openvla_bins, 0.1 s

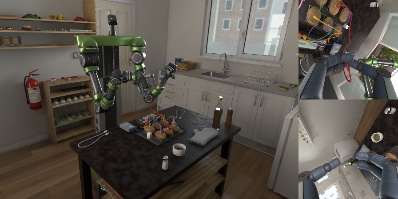R 24 -66 1212, 83 55 8, -53 75 38, 34, tips 0 -26 129, 12 24 131, -12 25 131. L 87 -110 1636, -44 87 -22, -20 -33 -92, 0, tips 0 7 128, 12 3 126, -12 -12 131. Base. Camera 1549, 2 -95 -32

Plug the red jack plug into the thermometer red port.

128 128 128 128 128 128 68 128 128 128 128 128 128 128 128 128 129 133 138 130 115 133 0 128 128 128 128 128 128 128 128 128 128 128 128
